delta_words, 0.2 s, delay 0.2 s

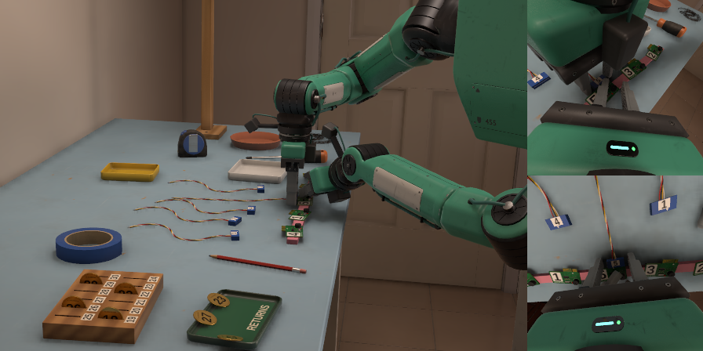R 72 500 1622, 0 100 -1, 8 1 100, 46. L 111 490 1624, -44 50 74, 86 0 51, 24. Camera 1338, 1 27 96, 100 -3 0

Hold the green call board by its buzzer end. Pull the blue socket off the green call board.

R right 0 close 40 L right 0 close 24
